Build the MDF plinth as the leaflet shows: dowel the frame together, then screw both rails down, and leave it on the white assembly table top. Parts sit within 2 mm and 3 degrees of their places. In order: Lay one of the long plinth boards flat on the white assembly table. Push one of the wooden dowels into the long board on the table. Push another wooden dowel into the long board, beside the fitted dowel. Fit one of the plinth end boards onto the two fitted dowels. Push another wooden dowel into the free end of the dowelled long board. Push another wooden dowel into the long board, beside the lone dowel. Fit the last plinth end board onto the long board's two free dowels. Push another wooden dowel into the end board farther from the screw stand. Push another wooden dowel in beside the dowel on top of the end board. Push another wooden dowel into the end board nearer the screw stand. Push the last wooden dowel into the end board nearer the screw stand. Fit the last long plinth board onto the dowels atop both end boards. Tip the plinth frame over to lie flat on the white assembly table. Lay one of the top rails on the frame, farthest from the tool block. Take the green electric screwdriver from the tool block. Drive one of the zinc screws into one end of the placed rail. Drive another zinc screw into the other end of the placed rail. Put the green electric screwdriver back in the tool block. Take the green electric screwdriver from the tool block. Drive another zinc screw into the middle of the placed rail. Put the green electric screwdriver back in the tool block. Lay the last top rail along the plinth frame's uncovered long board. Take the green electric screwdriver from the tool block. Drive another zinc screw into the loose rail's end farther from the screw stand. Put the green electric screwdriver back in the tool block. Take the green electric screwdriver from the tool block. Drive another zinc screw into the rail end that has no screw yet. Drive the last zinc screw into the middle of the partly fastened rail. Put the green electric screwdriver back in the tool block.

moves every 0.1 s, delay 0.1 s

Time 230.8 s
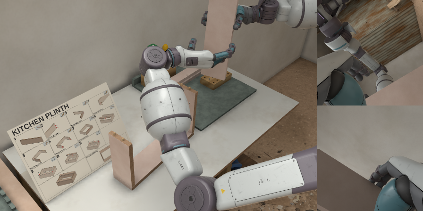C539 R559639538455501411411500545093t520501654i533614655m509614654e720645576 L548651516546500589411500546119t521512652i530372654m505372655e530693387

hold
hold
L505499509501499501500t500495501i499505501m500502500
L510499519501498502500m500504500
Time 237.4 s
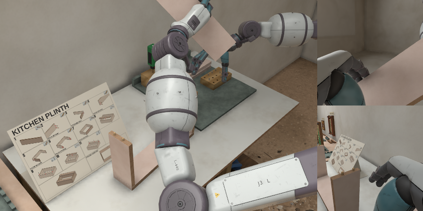C539 R556709553476587456403480512114t521491653i533625655m509625654e708664574 L528626525490529595430566473093t522499653i530386655m506385655e519674367

R505517491518497498500 L475498488491491487500
R504511492518497498500 L474499487490491487500
R503508494517497498500 L473502487489491487500
R502505495516497498500 L473504487489492487500
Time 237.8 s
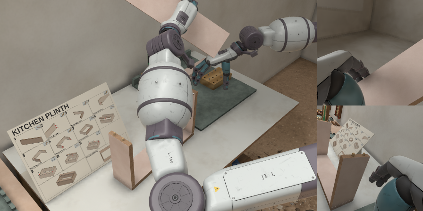C539 R558717550481596480402481502114t521491653i533625655m509625654e707664574 L516626521485544588449573455093t520499653i530386655m506385655e513654355

R501503497512498499500 L474506486489492488500
R501502498508498499500 L475508486489491489500e498444482
L476508487488490489500e500441485
L477510487488490489500e502446490
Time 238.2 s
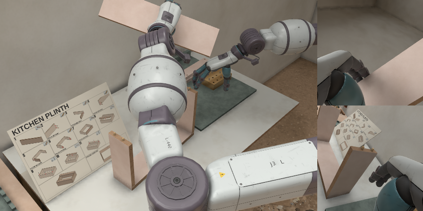C539 R559719549484599497401484495114t521491653i533625655m509625654e706665574 L505630515484561578470572437093t520499653i530386655m506385655e511632346

L480512487488491489500t503452495e504452494
L481515487488490490500e504459497
L483515488488489491500e504466499
L486518489487489491500e502476503
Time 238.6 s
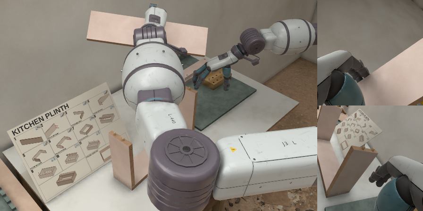C539 R559719549484599498401484495114t521491653i533625655m509625654e706665574 L495636509486576563491563423093t520499653i530386655m506385655e512612343

L490517491488488491500e501483505
L494520492488487492500e500489506
L497522493488487493500e499493508
L500523493489487493500t504452495e498497510
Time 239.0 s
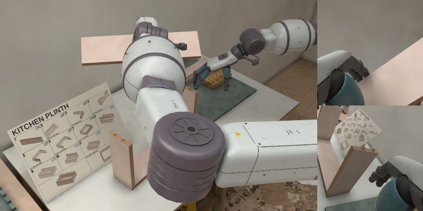C539 R559719549484599498401484495114t521491653i533625655m509625654e705665574 L490646505487588546514547413093t520499653i530386655m506385655e513604344

L503524494489486493500e498498511
L505525495490485493500e497498513
L507525496490485494500e497499515
L510530496490486494500e496502518
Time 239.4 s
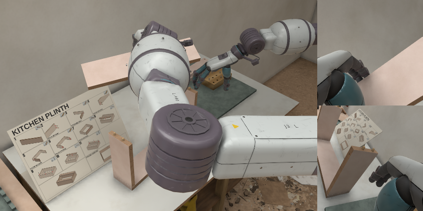C539 R559719549484599498401484495114t521491653i533625655m509625654e705665574 L491657501490595528537530412093t520499653i530386655m506385655e512603349

L511527497491485495500e496500519
L513532497491484495500t505452495m499516499e496502522
L514534498492484495500e495506523
L515533499492485495500e496505525
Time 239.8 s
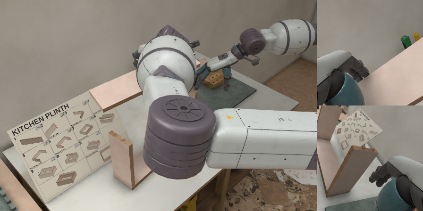C539 R559720549484599498401484495114t521491653i533625655m509625654e705665574 L495672499494599513559514420093t520499653i530386655m506385655e510605357

L515540498493486495500e496511525
L513538499495488497500e496512521
L508532499497493498500e497512515
L504524499e498511508
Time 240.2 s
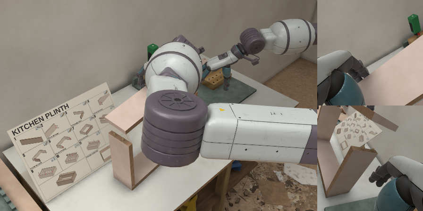C539 R559719549484599498401484495114t521491653i533625655m509625654e705665574 L501688498499600503575502434093t522499653i529386654m505386655e509609366

L500508500
hold
hold
hold
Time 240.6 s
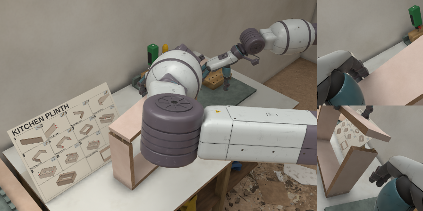C539 R559719549484599498401484495114t521491653i533625655m509625654e705665574 L502695498500600502576501435093t522499653i529386654m505386655e508612368

hold
Lt502452495m501516498
L501500500499500501500
L501503500497501502500
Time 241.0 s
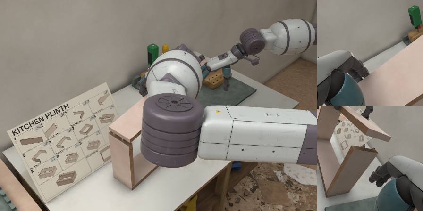C539 R559719549484599498401484495114t521491653i533625655m509625654e706665574 L502695498500600501576501435093t522499653i529386654m506386655e508612368

L500505500496501502500
L500505500496501502500
L500505500496501502500
L500505500497501502500
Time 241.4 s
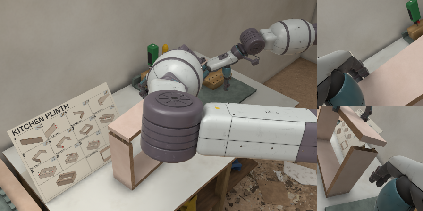C539 R559719549484599498401484495114t521491653i533625655m509625654e705665574 L502698497497600496575500434093t522499653i530386654m506386655e508612371

L500503500498501502500
hold
Lt501452494
L501498499
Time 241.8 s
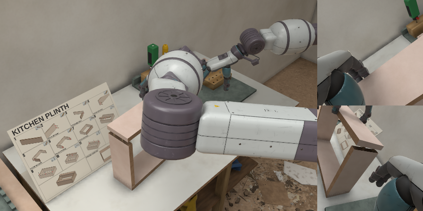C539 R559719549484599498401484495114t521491653i533625655m509625654e705665574 L501699497495600494575500433093t522499653i530386654m506386655e508613373

hold
hold
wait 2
L501499499
hold
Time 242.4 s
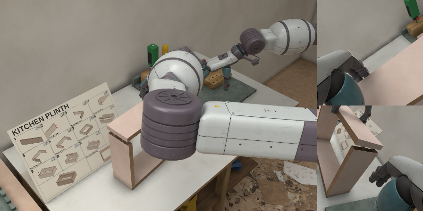C539 R559719549484599498401484495114t521491653i533625655m509625654e705665574 L502699497495600494575500433093t521499653i530386654m506385655e508613373

hold
L500498500
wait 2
L500498501
hold
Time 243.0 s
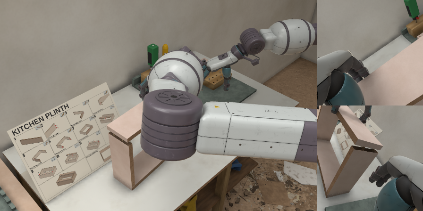C539 R559719549484599498401484495114t521491653i533625655m509625654e705665574 L502699497495600494575500433093t521499653i530386654m506385655e508613372

hold
hold
L500498500500499500500
L500498500501498500500
hold
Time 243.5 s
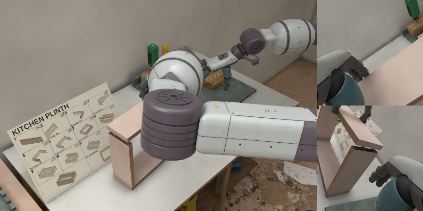C539 R559719549484599498401484495114t521491653i533625655m509625654e705665574 L501699497495600494575500434093t521499653i530386654m506385655e508613373

L501499500500499500500
hold
hold
L500500499
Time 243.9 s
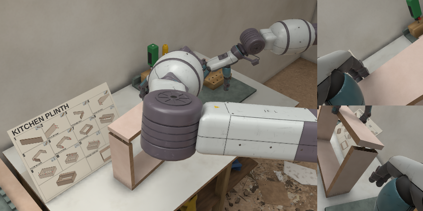C539 R559719549484599498401484495114t521491653i533625655m509625654e705665574 L502699497496600495576500435093t521499653i530386654m506385655e508613373

L500502499
L501504499
L501504500
L500504500
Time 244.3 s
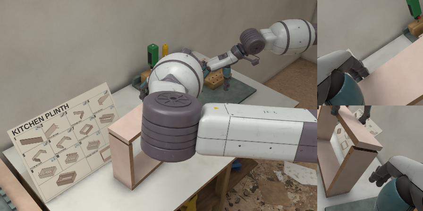C539 R559719549484599498401484495114t521491653i533625655m509625654e705665574 L502701497496600495576500435093t521499653i530386654m506385655e508614373

L500505500e500500501
L500507500e500501502
L500508500e500503501
Le499504500
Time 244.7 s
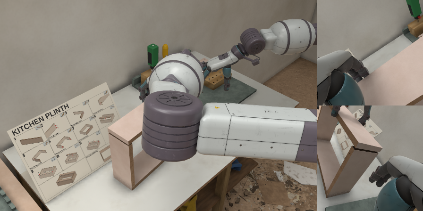C539 R559719549484599498401484495114t521491653i533625655m509625654e706665574 L502702497495600495576500435093t520499653i529386654m506385655e508614373

Lt504452495
hold
hold
L500507499500500500500t503464498i500524500m500512499
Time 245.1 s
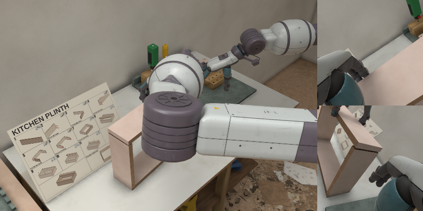C539 R559719549484599498401484495114t521491653i533625655m509625654e705665574 L502702497495600495576500435093t520499653i529386654m506385655e508614373

L500506499501500500500t501488501i500508501m500504500
Lt500501500i500499500m500499500
L500505500499500500500
L500503500i500499500m500499500
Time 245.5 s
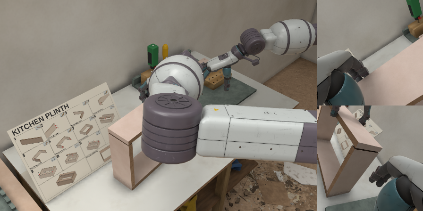C539 R559719549484599498401484495114t521491653i533625655m509625654e705665574 L502703497495600496576501435097t520501653i530384654m506384655e508615373

L500499500t500500501
L500496499t500502500i500497500m500497500
L500493499t500506500i500494500m500494500
L500487500t501508499i500492500m500491500
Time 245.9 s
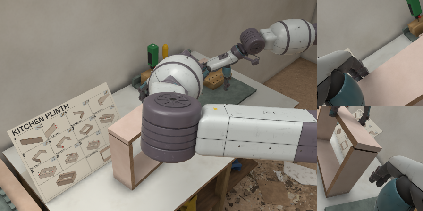C539 R559719549484599498401484495114t521491653i533625655m509625654e705665574 L502702497495600495576501435101t520503653i530382654m506382655e508615373

L500481501t501505500i500495500m500494500e502487498
L500480501e502486498
L500483500m500501500e501489498
L500493499t500499501m500501500
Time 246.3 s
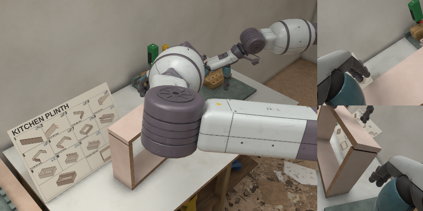C539 R559719549484599498401484495114t521491653i533625655m509625654e706665574 L502694497495600495576501435114t521509653i530375654m505375655e508610372

hold
hold
L500501500500500499500
hold
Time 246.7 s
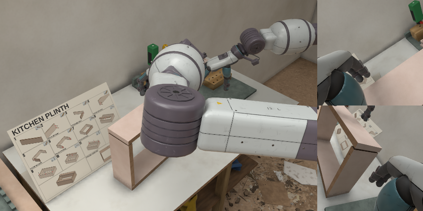C539 R559719549484599498401484495114t521491653i533625655m509625654e705665574 L501693497495600495576500435113t521509653i530375654m505376655e508609372

hold
R495489496501499499500t500503500m500498500 L494495492500504500500t500499500i500503500m500501500
R490478492501498499500t500506500i500496499m500494500 L487490483500509500500t500496500i500506500m500505500
R484466488501496498500t500509500i500492500m500491500 L481485476501513499500t500493500i500509500m500508500
